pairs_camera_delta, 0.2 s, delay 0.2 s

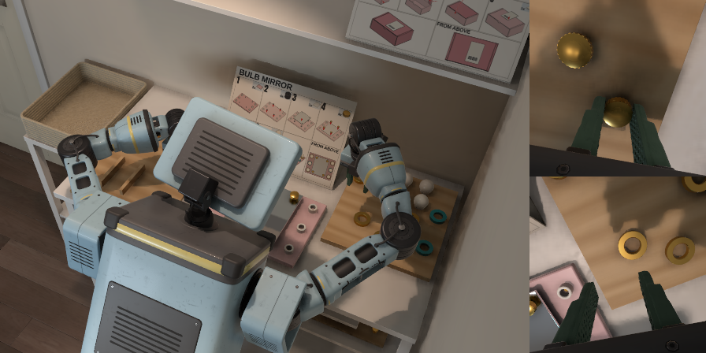R 276 24 1756, 2 69 73, 82 40 -40, 43. L -270 -22 1970, -2 67 74, 89 35 -29, 27. Base. Camera 1470, 2 -68 -74

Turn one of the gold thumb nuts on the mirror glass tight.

R: position x=-62 y=-3 z=+25 rotation rx=+0.4 ry=-10.6 rz=-10.6 | L: position x=+23 y=-13 z=-60 rotation rx=+0.0 ry=+0.0 rz=+0.0 grip=-27 | base forward=+0 left=+0 turn_left=+0.0
